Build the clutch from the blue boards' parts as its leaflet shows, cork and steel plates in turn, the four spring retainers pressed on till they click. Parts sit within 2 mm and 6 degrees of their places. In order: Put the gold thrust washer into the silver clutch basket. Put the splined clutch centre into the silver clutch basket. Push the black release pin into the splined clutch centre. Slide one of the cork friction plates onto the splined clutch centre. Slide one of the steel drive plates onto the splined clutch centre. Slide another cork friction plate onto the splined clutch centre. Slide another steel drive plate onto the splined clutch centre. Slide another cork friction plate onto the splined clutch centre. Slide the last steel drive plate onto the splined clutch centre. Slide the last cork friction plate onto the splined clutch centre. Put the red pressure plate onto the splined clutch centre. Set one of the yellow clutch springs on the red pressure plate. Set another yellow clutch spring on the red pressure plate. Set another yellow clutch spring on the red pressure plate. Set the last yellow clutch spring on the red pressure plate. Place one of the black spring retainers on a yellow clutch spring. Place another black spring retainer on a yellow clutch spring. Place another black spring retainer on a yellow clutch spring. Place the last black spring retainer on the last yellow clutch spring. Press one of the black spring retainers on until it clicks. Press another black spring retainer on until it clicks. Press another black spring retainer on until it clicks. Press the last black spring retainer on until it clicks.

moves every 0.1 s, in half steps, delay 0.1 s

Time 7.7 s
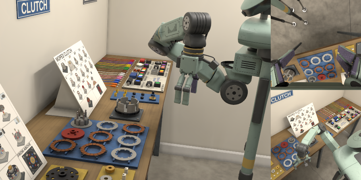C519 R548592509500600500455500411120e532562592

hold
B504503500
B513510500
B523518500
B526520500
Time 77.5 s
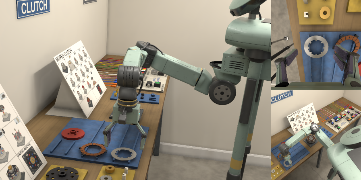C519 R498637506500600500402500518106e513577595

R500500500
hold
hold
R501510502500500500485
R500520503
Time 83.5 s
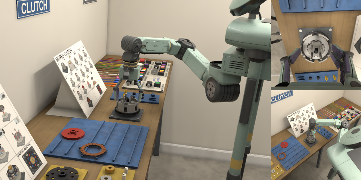C519 R500630604500600500402500521093e567583664

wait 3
R500484500500500500512
R499466496
R494450478
R486450457
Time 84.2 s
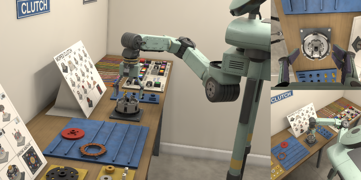C519 R500625604500600500402500521101e567581663

R478472429
R471498406
R467514396500498500500
R467516396
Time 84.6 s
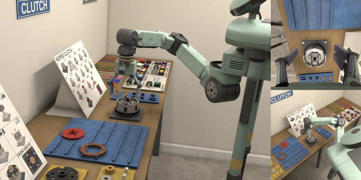C519 R495621587500600501402500521105e555575655

R467518396500498500500
R469520397
R468522400
R467522399498498501500
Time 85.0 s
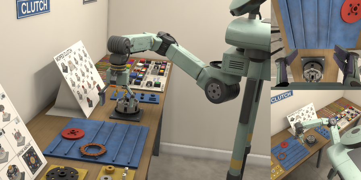C519 R488625564501600501402501519106e538573641

R467520396
R467522396
R468522400
R467522399498498501500
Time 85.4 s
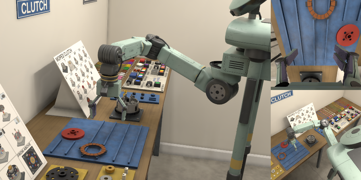C519 R481629542501600501402501519105e524574623

R467520399
R470520404
R474518416
R477518435
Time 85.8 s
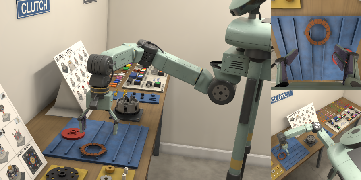C519 R474634520501600501402501518105e515577603

R486518459
R493518480
R496510495
hold
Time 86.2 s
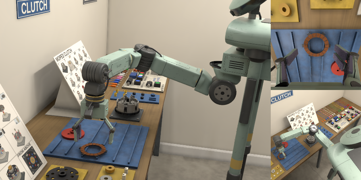C519 R472637513501600501402500518106e512580593

hold
hold
R500500500
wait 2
R500510500500498500500
R500522500
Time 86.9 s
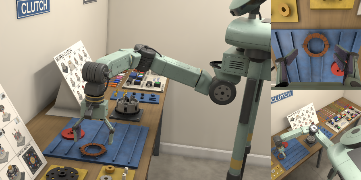C519 R471637513500600500402500518106e512580593

R498532501
R498534501
R501528502
R500518500
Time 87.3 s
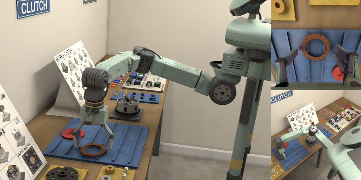C519 R471643513500600500401500517105e511583593

R500510500
hold
hold
hold
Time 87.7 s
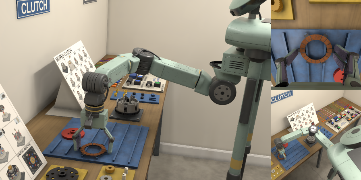C519 R471646513500600500401500517106e511584594

R500500500500500500494
hold
hold
hold
R501490504500500500497
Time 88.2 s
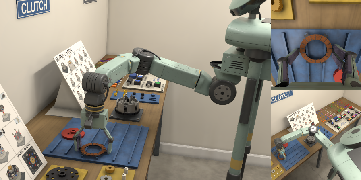C519 R471646513500600500401500517100e511584594

R502476509500502500500
R509466529500506500500
R519464561500510500496
R527466585500512500509
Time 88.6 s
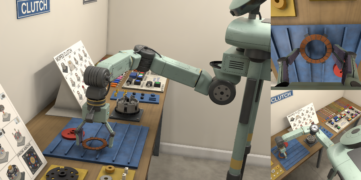C519 R473641518500600500402500520100e512582597

R530468596499514498500
R533470601500516497500
R533468604502516499500
R533468604502516499500
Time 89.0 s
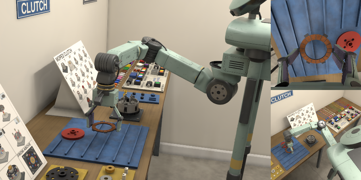C519 R479634539500600500405500531100e520576616

R534470606502516499500e554502589
R534470606500516497500e552518584
R533470601500516497500e559512576
R533470604502516499500
